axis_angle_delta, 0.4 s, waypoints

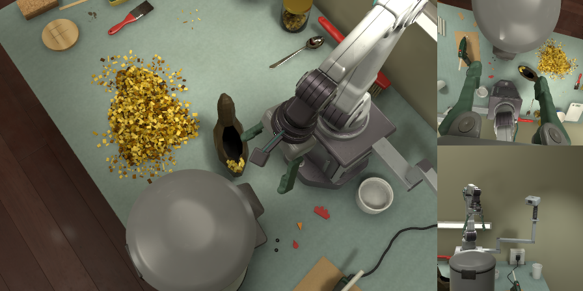R 280 43 477, 29 -3 -96, -6 -100 1, 100. Camera 526 246 1350, -21 -30 -93, -81 59 -1

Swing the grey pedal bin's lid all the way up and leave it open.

position: 1.3 2.2 -8.3; rotation: -0.07 -0.98 -0.19 21.5
